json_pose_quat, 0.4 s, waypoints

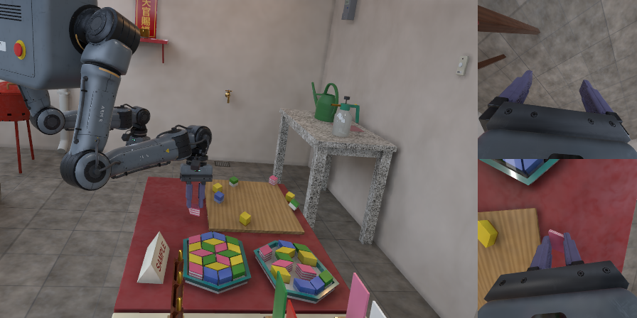R 256 -375 820, -14 -15 -98, -74 68 0, 26. L 497 139 763, 0 0 -100, 0 100 0, 94. Base. Camera -658 -1090 1340, 81 51 -30, 56 -82 11
{"right": {"position": [0.256, -0.375, 0.820], "rotation": [0.094, 0.400, -0.911, 0.043], "gripper": 0.026}, "left": {"position": [0.497, 0.139, 0.763], "rotation": [0.000, 0.000, 1.000, 0.000], "gripper": 0.094}, "base": [0.000, 0.000, 0.000]}

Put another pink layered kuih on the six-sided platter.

{"right": {"position": [0.232, -0.452, 0.844], "rotation": [0.098, 0.405, -0.908, 0.041], "gripper": 0.024}, "left": {"position": [0.497, 0.138, 0.763]}}
